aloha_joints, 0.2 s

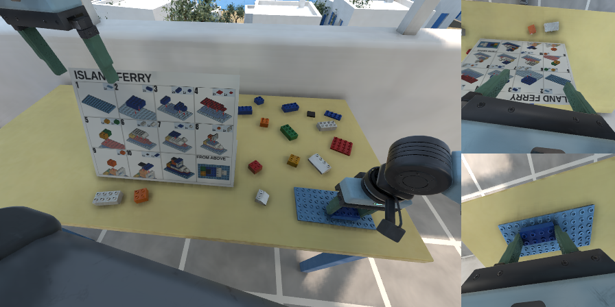R joints 124 51 -101 120 83 -79 62, 455 -218 32, 3 1 -100, -15 99 0, 62. L joints 160 63 -97 102 111 -110 42, 464 368 307, 1 0 -100, 0 100 0, 110. Torso joints 286. Base. Head 15 51. Camera 224 20 460, 61 16 -78, 26 -97 0
[2.785, 1.103, -1.692, 1.780, 1.933, -1.921, 0.725, 1.00, 2.173, 0.892, -1.766, 2.098, 1.446, -1.386, 1.073, 0.57, 0.286, 0.000, 0.000, 0.000, 0.262, 0.891]

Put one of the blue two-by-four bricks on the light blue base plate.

[2.785, 1.102, -1.692, 1.778, 1.933, -1.921, 0.724, 1.00, 2.175, 0.893, -1.761, 2.100, 1.451, -1.392, 1.073, 0.48, 0.286, 0.000, 0.000, 0.000, 0.262, 0.891]
